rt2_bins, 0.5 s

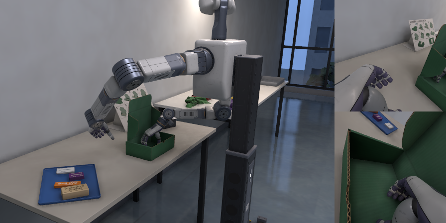R 434 -25 797, 0 1 -100, 66 75 1, 54, tips 20 9 124, 21 77 125, 4 80 125, -13 84 122, -27 85 109. L 470 325 966, -16 -60 -78, -95 32 -5, 63, tips 15 -8 124, 21 -86 125, 4 -85 125, -12 -85 122, -27 -88 109. Base. Camera -540 1512 1509, 48 -84 -26, -86 -50 3

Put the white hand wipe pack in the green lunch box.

0 107 127 187 128 128 128 103 127 124 128 128 130 128 128 129 127 128 128 128 128 128 128 171 169 135 189 104 96 89 128 128 128 128 128 128 128 128 128 128 128 128 128 128 128 128 128 128
